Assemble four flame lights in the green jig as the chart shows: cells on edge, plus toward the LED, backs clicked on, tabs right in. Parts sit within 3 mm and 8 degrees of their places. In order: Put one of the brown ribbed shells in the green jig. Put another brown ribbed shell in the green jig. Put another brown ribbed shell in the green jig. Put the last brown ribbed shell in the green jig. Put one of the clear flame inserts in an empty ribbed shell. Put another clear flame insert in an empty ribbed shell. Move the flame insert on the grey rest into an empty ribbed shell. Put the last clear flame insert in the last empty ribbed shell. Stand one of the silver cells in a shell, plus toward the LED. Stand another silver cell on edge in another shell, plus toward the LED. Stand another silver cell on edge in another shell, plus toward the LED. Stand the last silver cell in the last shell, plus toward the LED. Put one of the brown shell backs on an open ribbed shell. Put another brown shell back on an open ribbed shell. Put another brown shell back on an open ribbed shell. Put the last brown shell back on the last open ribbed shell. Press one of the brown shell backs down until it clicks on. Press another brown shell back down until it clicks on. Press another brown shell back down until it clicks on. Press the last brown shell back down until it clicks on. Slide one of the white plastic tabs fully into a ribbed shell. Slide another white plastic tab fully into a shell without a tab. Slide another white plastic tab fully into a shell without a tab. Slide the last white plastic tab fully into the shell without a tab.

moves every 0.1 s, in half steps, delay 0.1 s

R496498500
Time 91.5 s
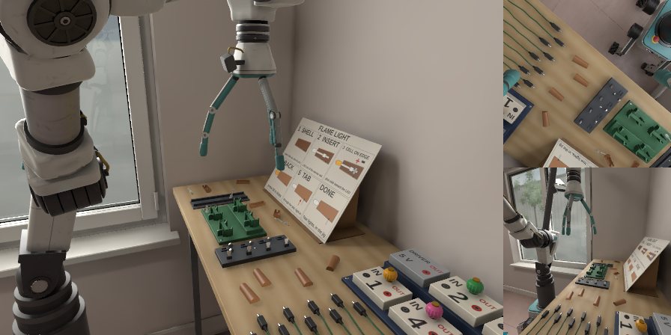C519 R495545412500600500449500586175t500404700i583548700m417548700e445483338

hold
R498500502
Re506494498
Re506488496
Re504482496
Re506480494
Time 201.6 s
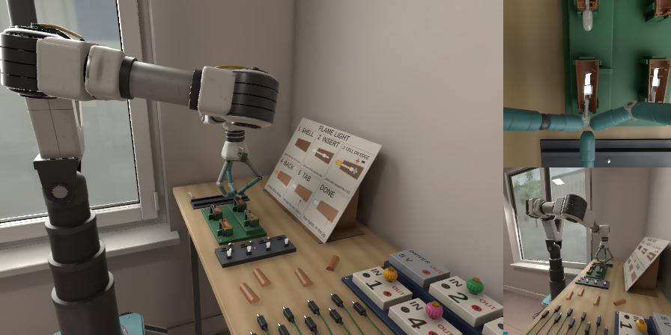C519 R482612501500600500401500516008t500489667i509505668m491505667e493519412

R534486502500468500500e504480498
R557494503500452500500e504480498
R571500503500440500500e502484500
R573514505500438498500e501496504
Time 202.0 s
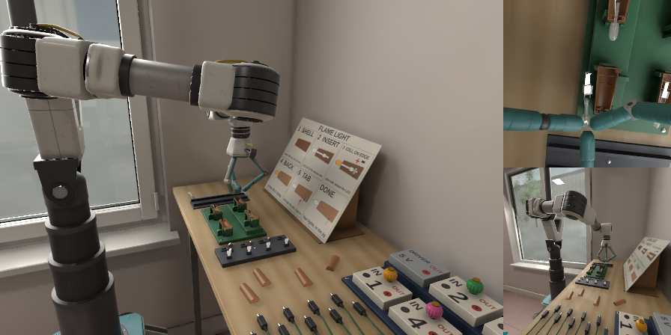C519 R488610501500600500400500499008t500489667i509505668m491505667e494516412

R565534504500442498500e499508506
R547560502500456498500
R531576502500470500500
R514572502
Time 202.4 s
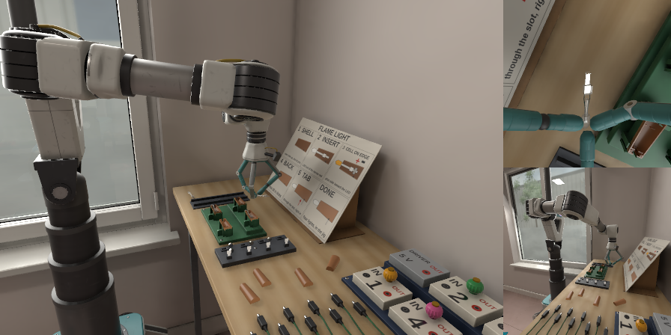C519 R500615501500600500406500465008t500489667i509505668m491505667e494516414

R504556501
R500530500502498498500
R498512500
hold
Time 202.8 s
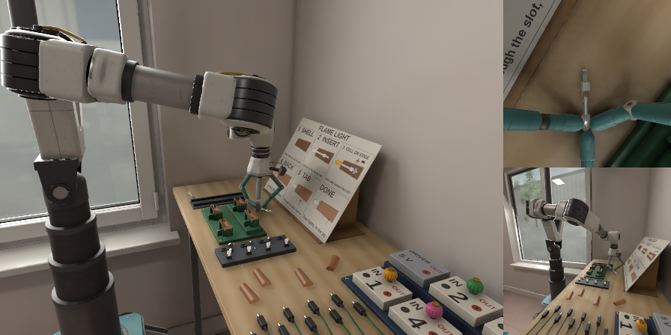C519 R502626502500600500409500459008t500489667i508505668m491505667e493522415

hold
Ri499499499
Ri499500500
Rt500499500i501500500
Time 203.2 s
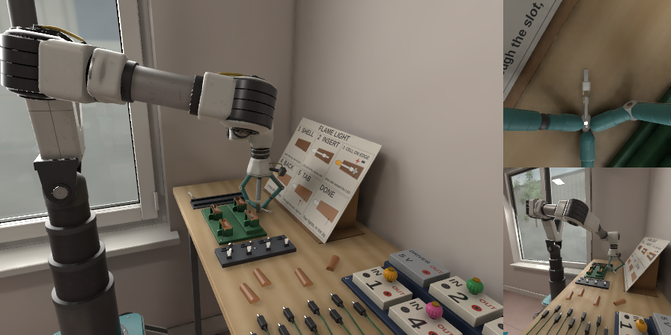C519 R502626502500600500409500459008t500489667i508505667m491505667e493523415

Ri501500500m499501500
Rt500498500i502501500m498501500
Rt500497500i503501500m497502500
Rt500496500i504502500m496502500
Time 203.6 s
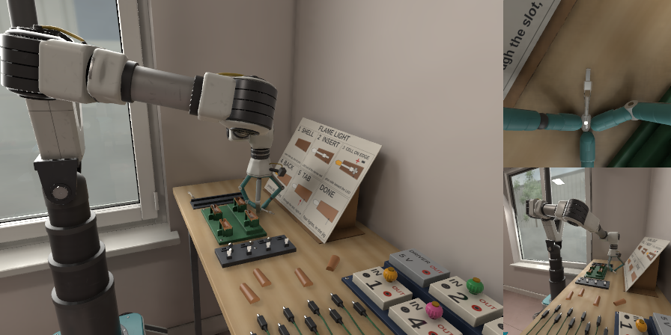C519 R502626501500600500409500459011t500487667i509506667m490506667e493523415

Rt500496500
R498494500t500497500i501501500
R498478500
R498462500t500501500i501501500
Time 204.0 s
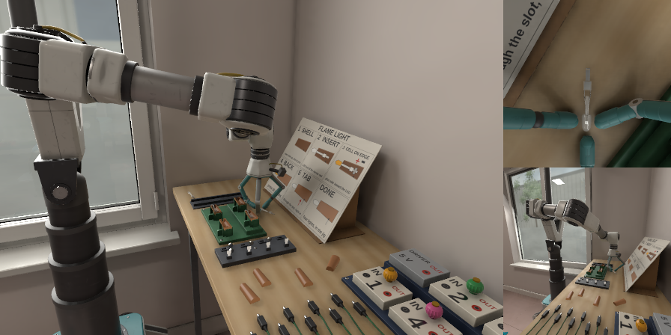C519 R502626501500600500409500459020t500483667i513508668m486508667e493523415

R498464500
Ri501500500
R496492501m500500501
hold
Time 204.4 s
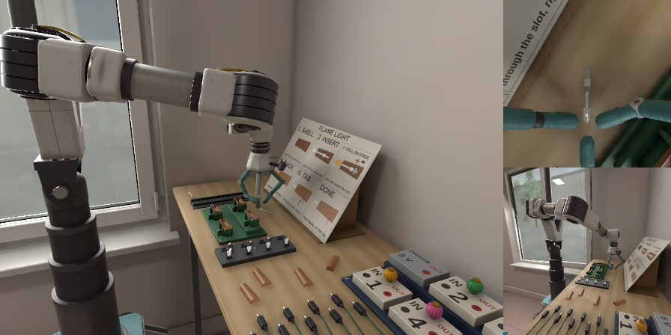C519 R502621501500600500409500459020t500483667i514508668m486508667e493520414

hold
hold
R500498502500502500500t500500501
R500498502500506500500
hold
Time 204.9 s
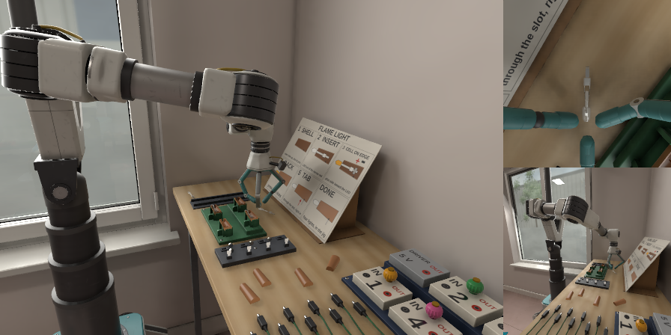C519 R502621501500600500408500460020t500483668i514508668m486508668e493520414

R498498500
hold
hold
R498520500
R498538500
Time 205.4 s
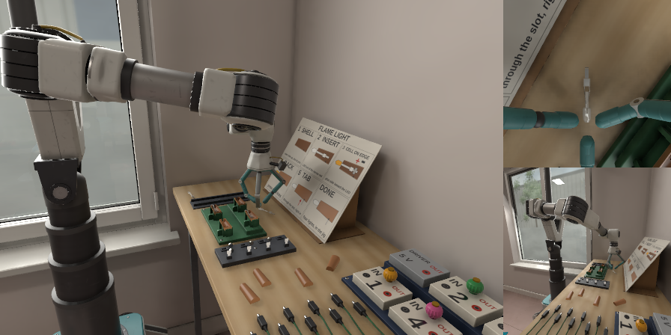C519 R502621501500600500408500461020t500483668i514508668m486508668e493520414

R498536500
R500518502
hold
hold
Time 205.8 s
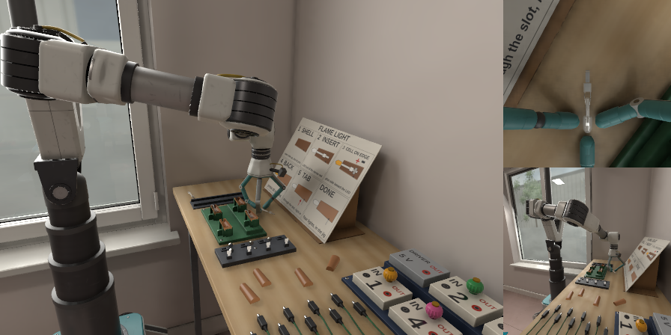C519 R502626501500600500408500462019t500484667i514508668m486508668e492523415

Rt500502500i497499500m503498500
Rt500505501i496497500m504497500
Ri496497500m505497500
Rt500504501i496497500m505497500
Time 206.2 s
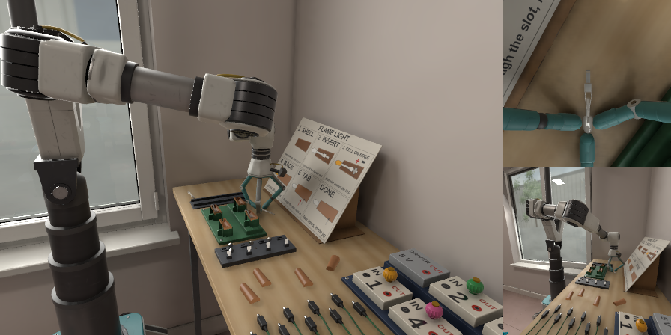C519 R503626502500600500408500462012t500488667i511506668m490506668e492523415

R496502499498502500500t500501500i499500499m501500499
Ri499500499
R496498499m500500499
R494480499i499499499e502484498
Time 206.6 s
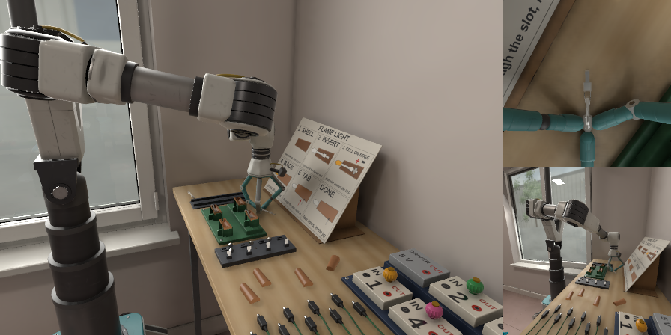C519 R503626501500600500407500462010t500489667i510506668m490506668e492523415

R492454499500502500500
R484424502500510500500
R472408502500520500500
R454420500500534500500
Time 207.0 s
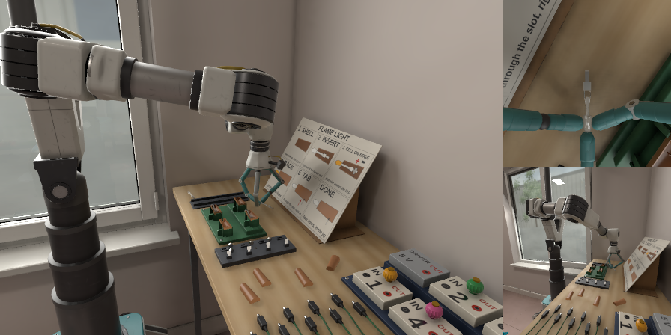C519 R501618501500600500406500465010t500489668i510506667m490506668e493519414

R437444498500548500500
R423476498500556500500e501496492
R421494498500560500500t500501499e500506498
R431512499500550502500
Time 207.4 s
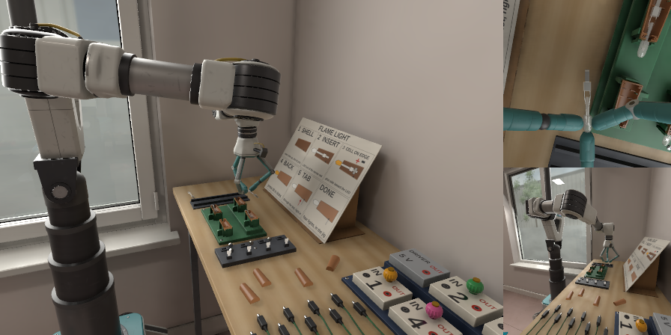C519 R490610501500600500400501493010t500489668i510506667m490506668e494515412

R449520499500538502500
R470518500498522502500
hold
hold
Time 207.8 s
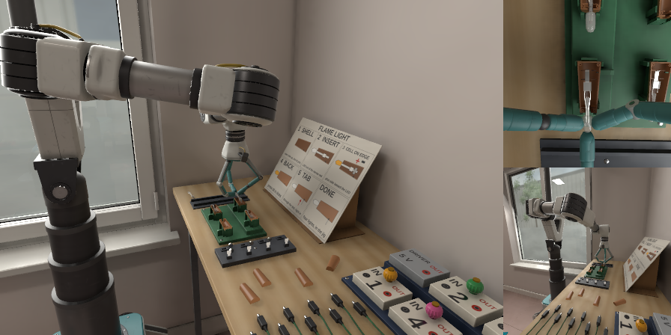C519 R482613500500600500401500514010t500489667i510506667m490506668e493518412

R496498502500500500500
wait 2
R498500500499500494500
R498500500497500490500
R498502498494500489500
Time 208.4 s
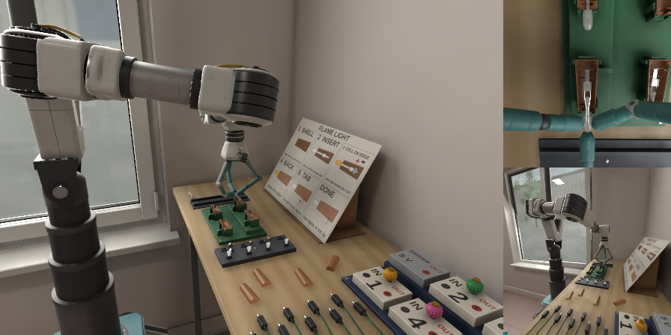C519 R482613501500600500401500515010t500489667i510506667m490506668e493518412

R500502500494500489500
R500502500497500490500
R498502500
R498504500
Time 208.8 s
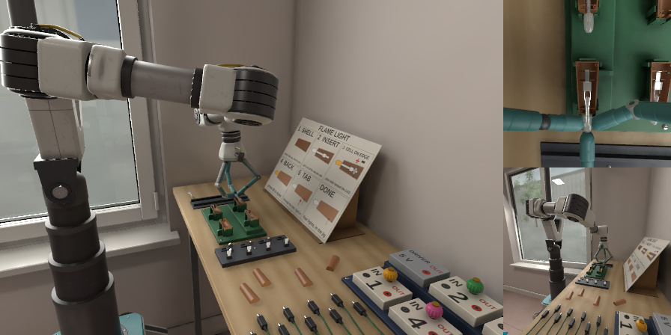C519 R483613500507600497401507515010t500489667i510506667m490506668e493518415

hold
R498502500
hold
hold
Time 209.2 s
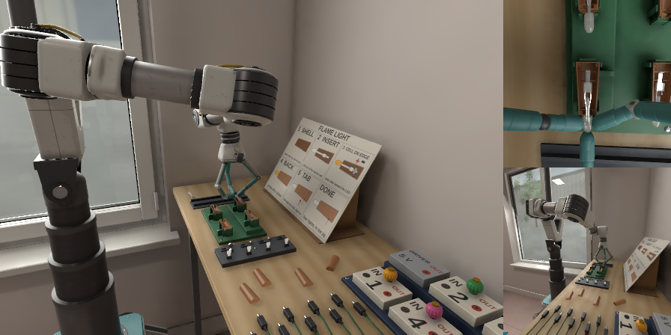C519 R483614500508600497401508515010t500489667i510506667m490506668e493518415

R498496500504500501500
R498492500511500505500
R498490500517500506500
R498492500519500508500
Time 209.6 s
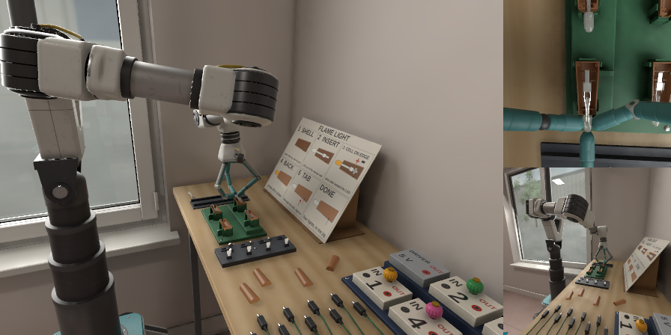C519 R483614500507600499401507515010t500489667i510506667m490506668e493519413

R498494500
hold
hold
hold
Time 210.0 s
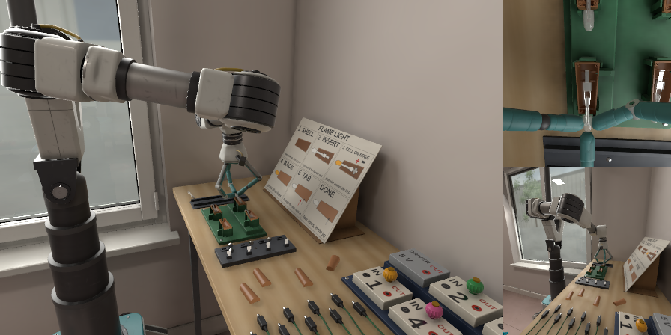C519 R483613501503600508401502515010t500489667i510506667m490506668e493520407

R496498502496500499500
R498498502491502495500
R498500502491502495500
R498502502
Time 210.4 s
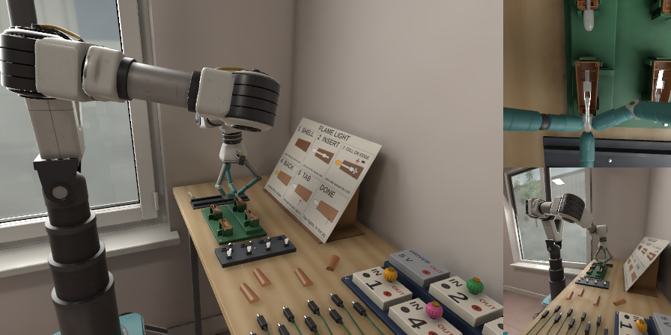C519 R483613501505600505401504516010t500489667i510506667m490506668e493519408

R498504502
R498504500
hold
hold
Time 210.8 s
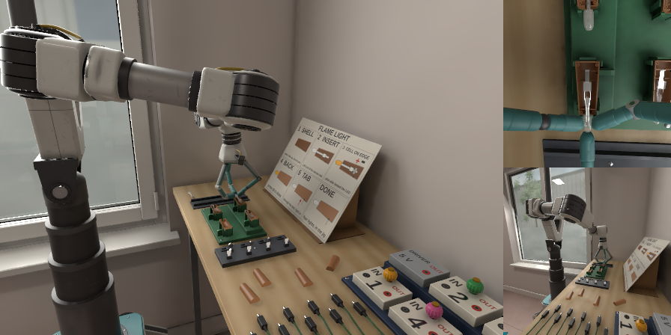C519 R483614501505600504401505516010t500489667i510506667m490506668e493520410

hold
R498502500
R498506500
hold
hold
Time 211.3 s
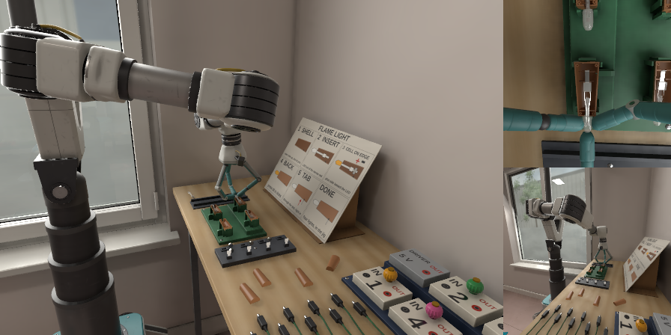C519 R483615501505600504401505516010t500489667i510506667m490506668e493520410

hold
hold
Ri500500501
Rt500499500i501501500m499501500
Rt500498500i502501500m498501500
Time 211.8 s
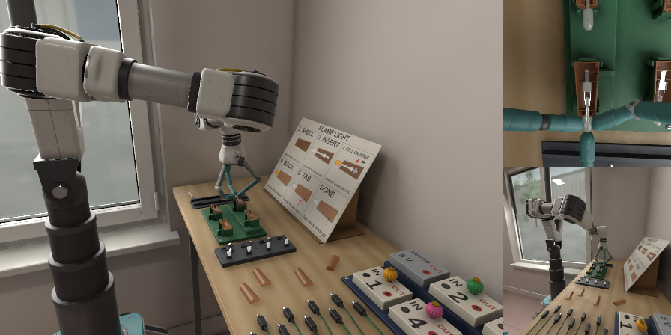C519 R483615501506600504401505516010t500489667i510506667m490506668e493520410

hold
hold
R498490500t500498501
R498470500
